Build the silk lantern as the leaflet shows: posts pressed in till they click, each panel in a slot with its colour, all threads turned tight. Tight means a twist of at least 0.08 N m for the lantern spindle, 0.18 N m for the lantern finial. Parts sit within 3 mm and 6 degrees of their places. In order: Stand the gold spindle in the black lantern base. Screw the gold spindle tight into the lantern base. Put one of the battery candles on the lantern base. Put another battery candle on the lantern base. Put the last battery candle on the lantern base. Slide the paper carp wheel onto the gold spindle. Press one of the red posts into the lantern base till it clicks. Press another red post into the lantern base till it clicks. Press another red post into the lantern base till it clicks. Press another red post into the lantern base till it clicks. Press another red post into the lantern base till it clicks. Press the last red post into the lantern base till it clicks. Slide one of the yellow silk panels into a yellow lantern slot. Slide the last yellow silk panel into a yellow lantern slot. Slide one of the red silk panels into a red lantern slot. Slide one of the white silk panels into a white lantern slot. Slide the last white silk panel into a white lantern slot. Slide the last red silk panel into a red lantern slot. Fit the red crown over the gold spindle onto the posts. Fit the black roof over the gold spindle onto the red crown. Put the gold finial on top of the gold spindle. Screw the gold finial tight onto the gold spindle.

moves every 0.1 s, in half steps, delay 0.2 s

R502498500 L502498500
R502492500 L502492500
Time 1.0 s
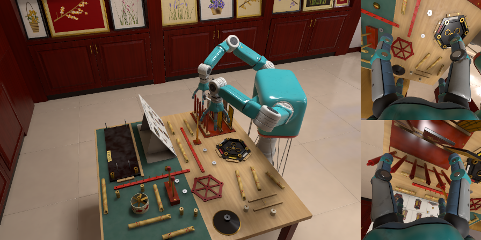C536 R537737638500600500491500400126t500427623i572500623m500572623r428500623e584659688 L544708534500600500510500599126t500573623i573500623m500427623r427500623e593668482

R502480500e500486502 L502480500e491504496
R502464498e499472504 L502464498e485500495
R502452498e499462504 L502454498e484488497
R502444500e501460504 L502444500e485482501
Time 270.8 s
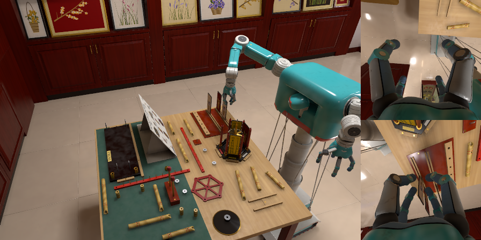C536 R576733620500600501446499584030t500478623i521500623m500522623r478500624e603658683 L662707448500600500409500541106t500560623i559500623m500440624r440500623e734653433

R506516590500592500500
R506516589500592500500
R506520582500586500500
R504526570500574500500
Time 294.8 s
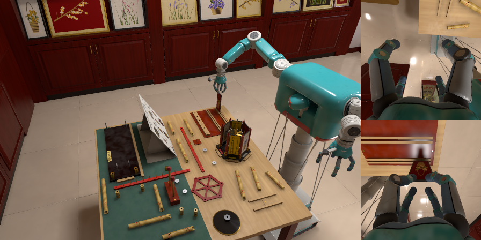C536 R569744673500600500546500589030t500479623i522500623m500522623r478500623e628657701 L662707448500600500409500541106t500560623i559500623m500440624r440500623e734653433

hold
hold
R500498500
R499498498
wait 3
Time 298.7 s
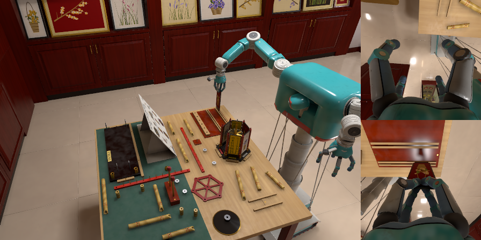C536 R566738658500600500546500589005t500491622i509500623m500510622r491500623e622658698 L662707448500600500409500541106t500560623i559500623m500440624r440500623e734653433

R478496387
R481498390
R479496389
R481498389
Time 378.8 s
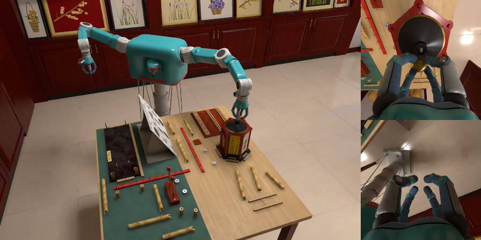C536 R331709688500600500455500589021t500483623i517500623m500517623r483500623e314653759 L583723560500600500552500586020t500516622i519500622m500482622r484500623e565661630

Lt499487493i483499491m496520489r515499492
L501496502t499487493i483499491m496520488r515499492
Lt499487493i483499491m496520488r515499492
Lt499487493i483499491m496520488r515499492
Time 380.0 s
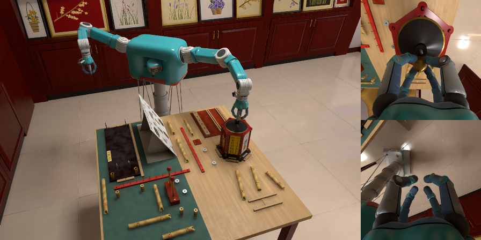C536 R331709688500600500455500589021t500483623i517500623m500517623r483500623e314653759 L582724562500600501536499593020t500516622i519500622m500482622r484500623e568659633

L499508510500476500500t499487493i483499491m496520489r515499492
L498512506500486500500t499487493i483499491m496520489r515499492
L499514502t499487493i483499491m496520489r515499492
L501508502t499487493i483499491m496520489r515499492
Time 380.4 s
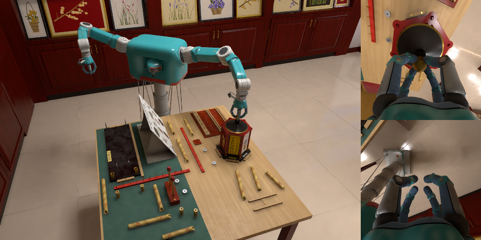C536 R331709688500600500455500589021t500483623i517500623m500517623r483500623e314653759 L582726565500600501512499599020t500516622i519500622m500482622r484500623e569659635

Lt499487493i483499491m496520489r515499492
Lt499487493i483499491m496520489r515499492
Lt499487493i483499491m496520489r515499492
Lt499487493i483499491m496520489r516499492
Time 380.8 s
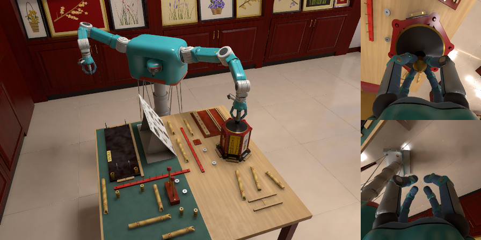C536 R331709688500600500455500589021t500483623i517500623m500517623r483500623e314653759 L582728565500600501511499599020t500516622i519500622m500482622r484500623e570659635

L500500500t499487493i483499491m496520489r516499492
L500502500t499487493i483499491m496520489r516499492
L499502502t499487493i483499491m496520489r516499492
L499502502500506500500t499487493i483499491m495520489r516499492
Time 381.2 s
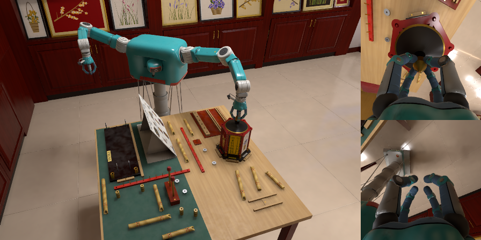C536 R331709688500600500455500589021t500483623i517500623m500517623r483500623e314653759 L582729565500600501511499599020t500516622i519500622m500482622r484500623e569660634

L500502500500542500500t499487493i483499492m495520489r516499492
L500500500500584500500t499487493i484499492m495520489r516499492
L498502499502608501500t499487493i484499492m495520489r516499492
L498502499502612501500t499487493i484499492m495520489r516499492
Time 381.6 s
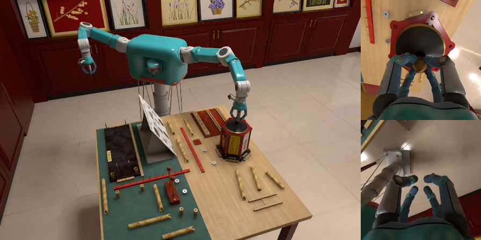C536 R331709688500600500455500589021t500483623i517500623m500517623r483500623e314653759 L582729564500600500532500595020t500516622i518500622m500482622r484500623e569660635

L498500499500612500500t499487493i484499492m495520489r516499492e499500498
L498500499499614502500t499487493i484499492m495520489r516499492
L496502499500614500500t499487493i484499492m495520489r516499492
L496502499500612500500t499487493i484499492m495521489r516499492
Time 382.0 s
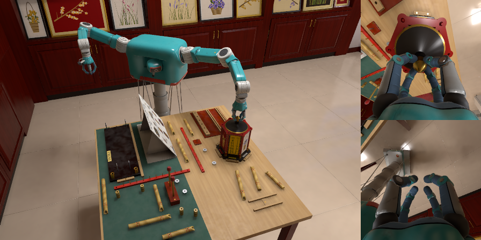C536 R331709688500600500455500589021t500483623i517500623m500517623r483500623e314653759 L582729564500600501591500541020t500516622i519500622m500482622r484500623e569661634

L496500499500612500500t499487493i484499492m495521489r516499492
L496500501502612501500t499487493i484499492m495520489r516499492
L496500501500612500500t499487493i484499492m495520489r516499492
L496500501499612502500t499487493i484499492m495520489r516499492
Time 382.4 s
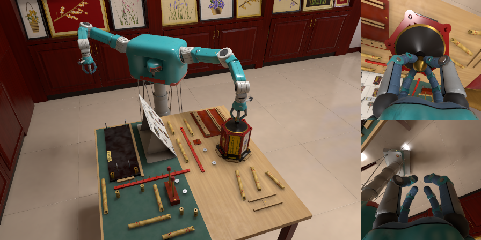C536 R331709688500600500455500589021t500483623i517500623m500517623r483500623e314653759 L581729564500600500591500460020t500516622i519500622m500482622r485500623e570662634

L495500503499612502500t499487493i483499492m495520489r516499492
L495500503500612500500t499487493i483499492m495520489r516499492e502498501
L495500503500612500500t499487493i483499492m495520489r516499492
L495500503500610500500t499487493i483499492m495520489r516499492
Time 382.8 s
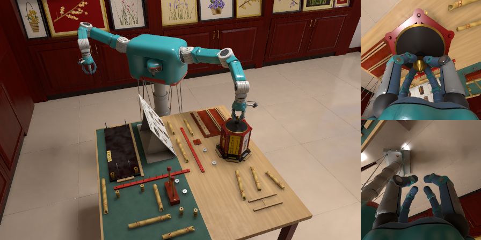C536 R331709688500600500455500589021t500483623i517500623m500517623r483500623e314653759 L581729564500600500531500405020t500516622i519500622m500482622r485500623e571662635

L497500503500610500500t499487493i483499492m495520489r515499492
L496500505502612501500t499487493i483499491m495520489r515499492
L497500503502612501500t499487493i483499491m495520489r516499492
L499500504501612502500t499487493i483499491m495520489r515499492
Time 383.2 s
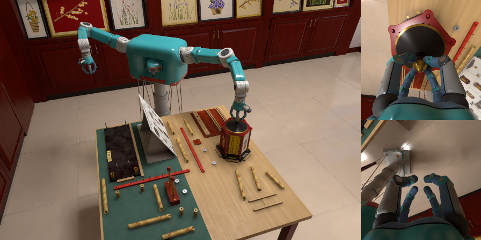C536 R331709688500600500455500589021t500483623i517500623m500517623r483500623e314653759 L581729564500600500452500413020t500516622i519500622m500482622r485500623e572663636

L499500504499612502500t499487493i483499492m495520489r515499492e501498502
L499500504499612502500t499487493i483499492m495520489r515499492
L499500504500612500500t499487493i483499492m495520489r516499492
L501500502500612500500t499487493i483499492m495520489r516499492
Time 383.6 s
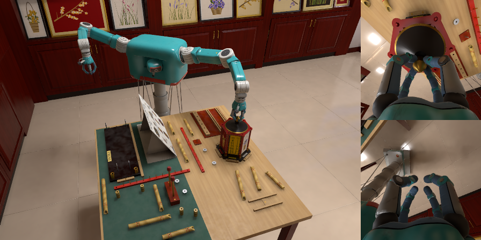C536 R331709688500600500455500589021t500483623i517500623m500517623r483500623e314653759 L581729565500600500403500477020t500516622i519500622m500482622r485500623e572663636

L501500502502612501500t499487493i483499492m495520489r516499492
L501500502502612501500t499487493i483499492m495520489r516499492
L500500500500612500500t499487493i483499492m495520489r516499492
L500500500500606500500t499489495i487499494m498517492r513499494
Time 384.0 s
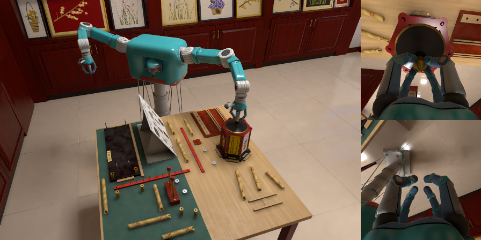C536 R331709688500600500455500589021t500483623i517500623m500517623r483500623e314653759 L582729565500600500418499557020t500516622i519500622m500482622r485500623e572664636

L499500502500568500500t500496498i495500498m498507497r505500498
Lt500501500i501500500m500499500r499500500
L498498499502500501500t500502500i502500500m500498500r498500500
L496496499502490501500t500503500i503500500m500497500r497500500
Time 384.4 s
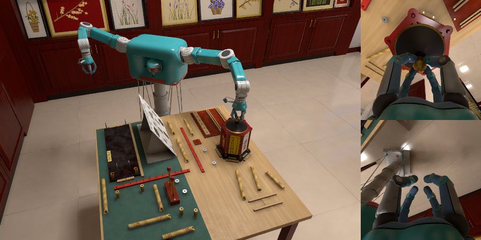C536 R331709688500600500455500589021t500483623i517500623m500517623r483500623e314653759 L582729565500600500465500594022t500516622i519500622m500481622r484500623e573664637

L496496499499452502500t500504500i504500500m500497500r497500500e495490496
L498498499498410499500t500506500m500495500r493500499
L500496500500388500500m500497500r493500499
L501498502500382500500t500504501
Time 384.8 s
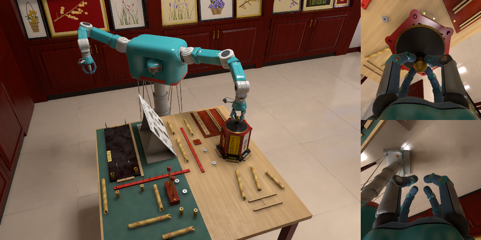C536 R331709688500600500455500589021t500483623i517500623m500517623r483500623e314653759 L581729565499600501443499582029t500520622i523500622m500478623r479500624e572663636

L502498501500382500500i501500501r498500501
L502498501500382500500
L499498502500382500500r501500500
L499498502500382500500m500500501
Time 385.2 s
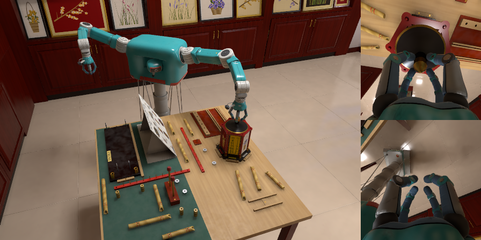C536 R331709688500600500455500589021t500483623i517500623m500517623r483500623e314653759 L581729564499600500400499510036t500525623i525500623m500475623r474500623e571663636

L501498502500382500500
L500498500500382500500
L500496500500382500500e495492494
L499496502500382500500
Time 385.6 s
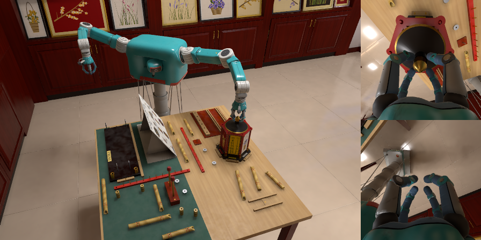C536 R331709688500600500455500589021t500483623i517500623m500517623r483500623e314653759 L581729565499600500429499429037t500525623i525500623m500475623r475500623e572663636

L499498502500382500500
L501498502501382498500
L502498501500382500500
L500498500500382500500
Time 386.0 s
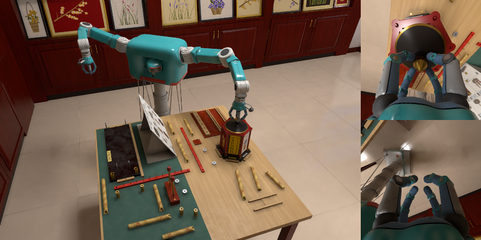C536 R331709688500600500455500589021t500483623i517500623m500517623r483500623e314653759 L581729565500600500510500400037t500525623i525500623m500475624r475500623e571662636

L500498500502382501500
L499498502500384500500
L499498502500382500500e495492494
L501496502500382500500
